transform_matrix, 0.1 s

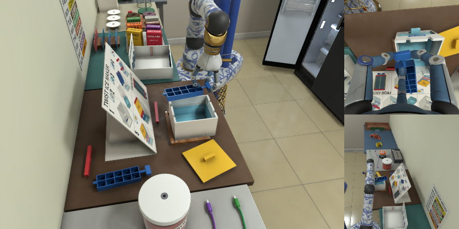R 469 342 165, 5 -6 -100, 96 28 3, 38, tips 0 -26 145, 26 14 146, -21 13 145. Base. Camera 1135 742 731, -55 -47 -69, -65 76 -1
matrix: -0.273 0.961 0.045 0.469 0.959 0.276 -0.063 0.342 -0.073 0.026 -0.997 0.165; gripper: 0.038; thumb: 0.000 -0.026 0.145; index: 0.026 0.014 0.146; middle: -0.021 0.013 0.145
base: 0.000 0.000 0.000

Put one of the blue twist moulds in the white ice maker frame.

matrix: -0.215 0.976 0.024 0.460 0.975 0.217 -0.057 0.368 -0.061 0.011 -0.998 0.143; gripper: 0.023; thumb: 0.001 -0.017 0.142; index: 0.007 0.002 0.137; middle: -0.007 0.011 0.140
